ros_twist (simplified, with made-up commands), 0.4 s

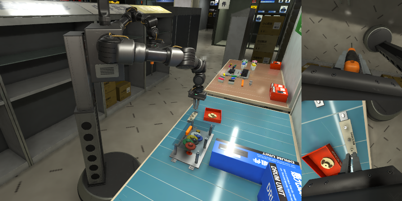R 614 -94 60, 1 0 -100, -74 67 -1, 8. L 400 380 291, 0 0 -100, -69 -72 0, 33. Base. Camera 86 -1112 661, 18 87 -45, 98 -19 2

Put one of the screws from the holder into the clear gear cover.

right_twist: {linear: {x: -0.017, y: -0.033, z: 0.109}, angular: {x: 0.00, y: 0.00, z: 0.00}}
right_gripper: {position: 0.000}
left_twist: {linear: {x: 0.000, y: 0.000, z: 0.000}, angular: {x: 0.00, y: 0.00, z: 0.00}}
left_gripper: {position: 0.001}
cmd_vel: {linear: {x: 0.000, y: 0.000}, angular: {z: 0.000}}
